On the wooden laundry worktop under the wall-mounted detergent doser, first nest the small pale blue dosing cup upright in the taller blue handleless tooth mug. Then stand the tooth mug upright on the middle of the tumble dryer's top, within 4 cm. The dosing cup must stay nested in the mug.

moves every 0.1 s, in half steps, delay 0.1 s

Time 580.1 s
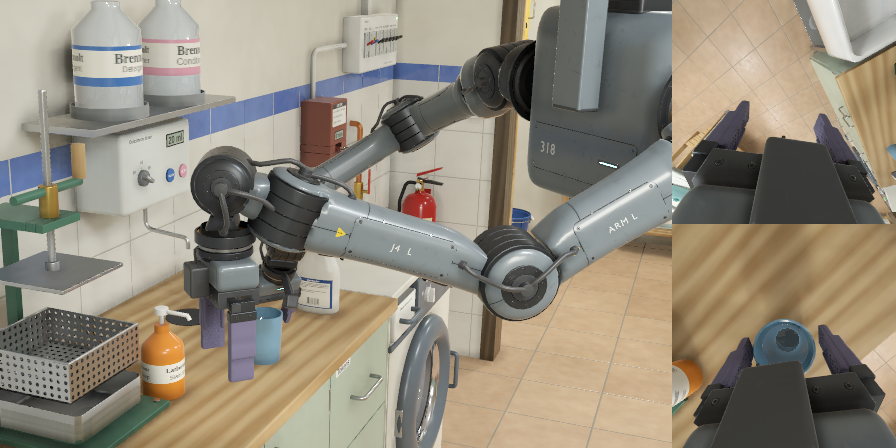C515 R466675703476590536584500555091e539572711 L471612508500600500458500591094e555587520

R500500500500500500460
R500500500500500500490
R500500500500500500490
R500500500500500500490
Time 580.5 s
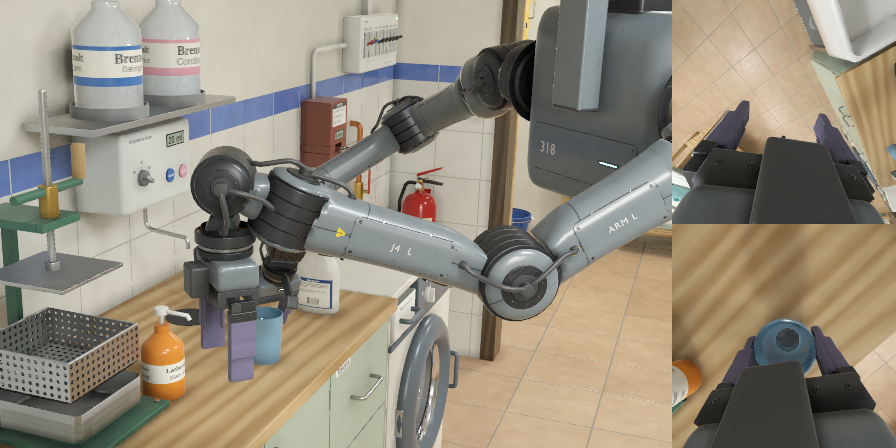C515 R466676703476590536584500555075e539572711 L470612508500600500458500591094e555587520

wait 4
R500476500
R500448500
R494424503
R491410503
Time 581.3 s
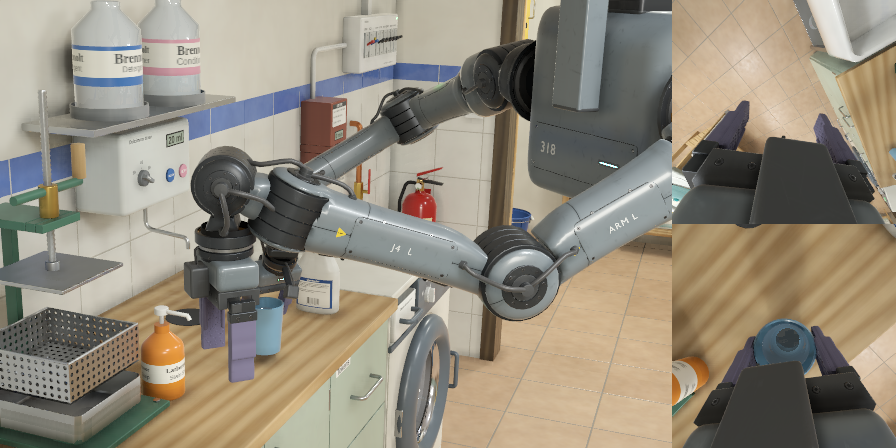C515 R467668703476590536584500555075e539568712 L471612508500600500458500591094e555587520

R482402507
R470400512e490450507
R463402517e494468503
R459406518e490476498
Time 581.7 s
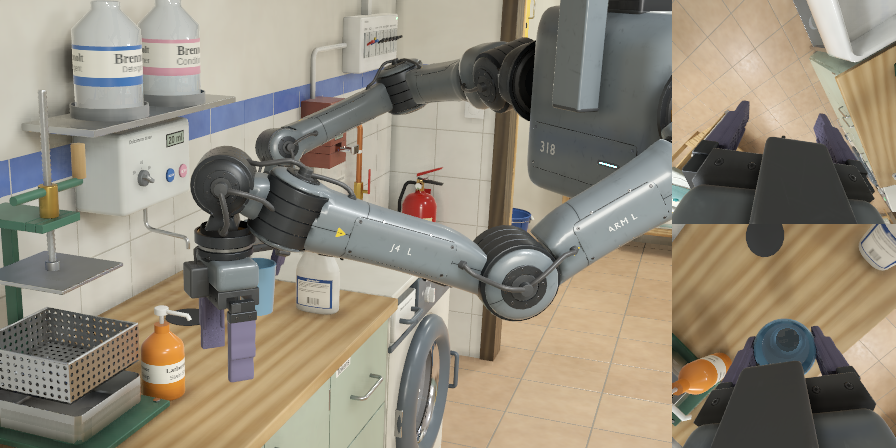C515 R462647704476590536583500555075e536554715 L470612508500600500458500591094e555587520

R455404519e486472497
R457408517500502500500
R470434512
R482460507
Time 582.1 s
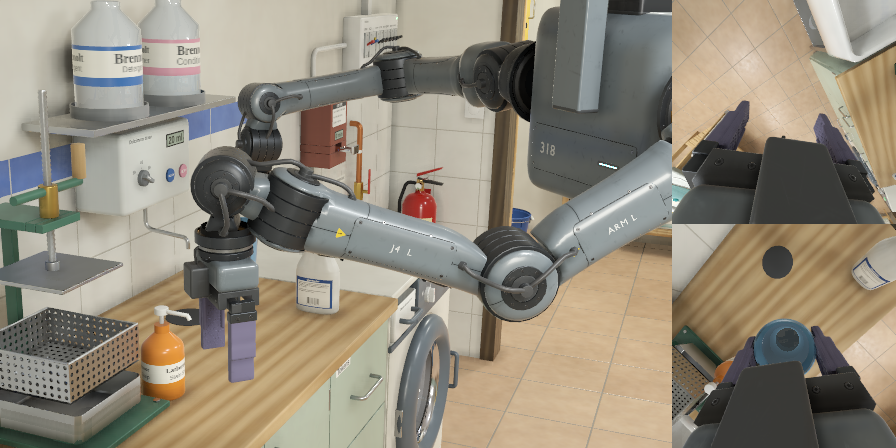C515 R453627708476590536584500554075e533549714 L470612508500600500458500591094e555587520

R489474506
R486472506e493500496
R486470506e489486494
R484470504e489474497
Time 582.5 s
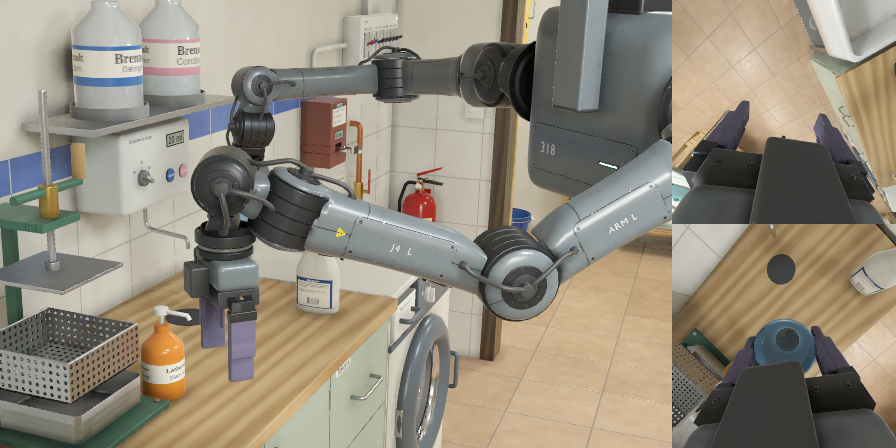C515 R450621709476590536584500554075e532550713 L471612508500600500458500591094e555587520

R487474504e493478499
R491480506e493484499
R493486501e494486500
R493488501e496490501
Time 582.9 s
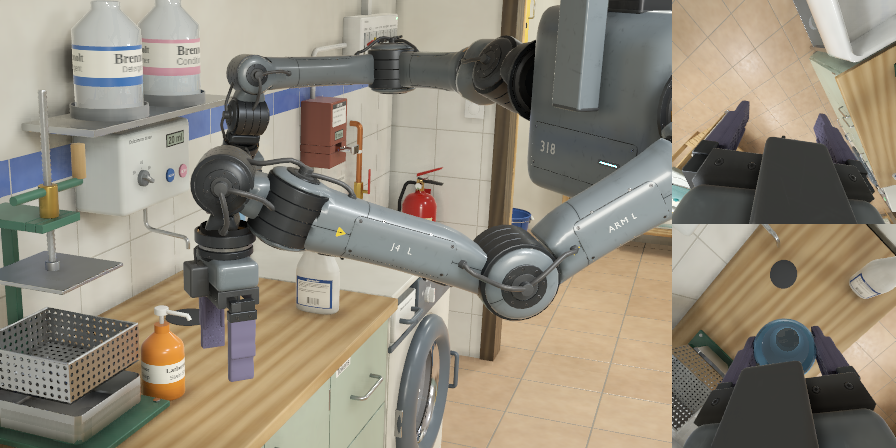C515 R447616710477590536584500554075e530545712 L470612508500600500458500591094e555586520

R494488503e497492500
R496488501e496490499 Le500500500
R494490500e494492500
R493486501e497492500
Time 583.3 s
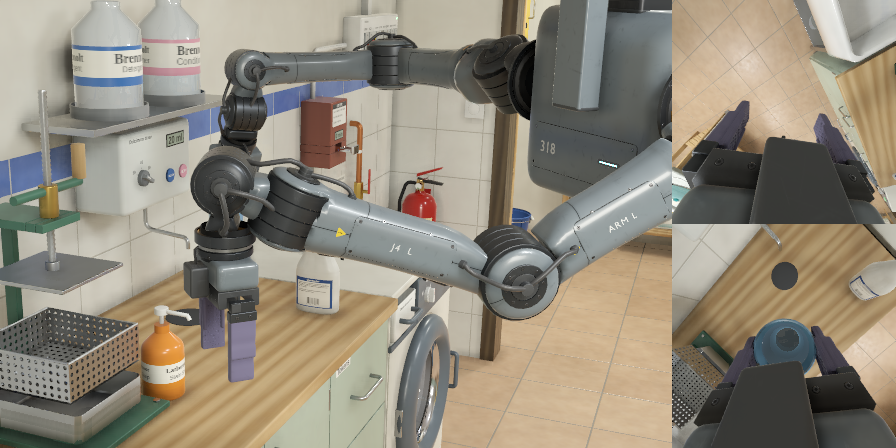C515 R446614711476590536584500554075e529543712 L471612508500600500458500591094e555586520

R496488504e497494500
R497490503e496488499 Le500502500
R494490500e496488499
R493482501e496484499 Le500500500
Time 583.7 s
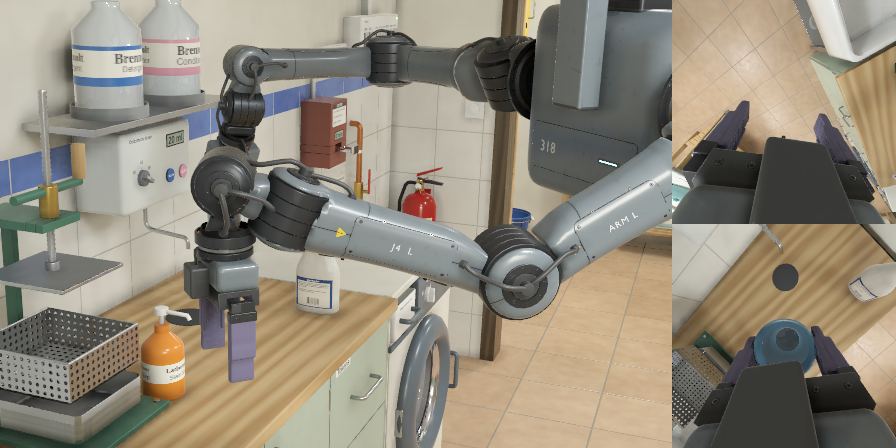C515 R445612711477590536584500554075e528542712 L471613508500600500458500591094e555586520

R494484503501502501500e494488497
R496486504e494494497
R494488503500500500500e497488497 Le500502500
R494490500e496488496
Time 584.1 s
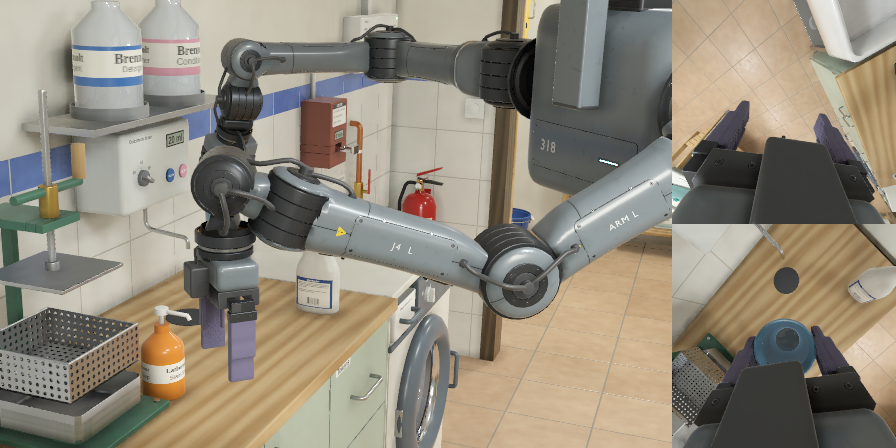C515 R444609712476590537584500554075e527539711 L471612508500600500458500591094e555586520

R493484501e497484497 Le500502500
R493480504e497484494
R486468506e490476490
R479454510e486464486
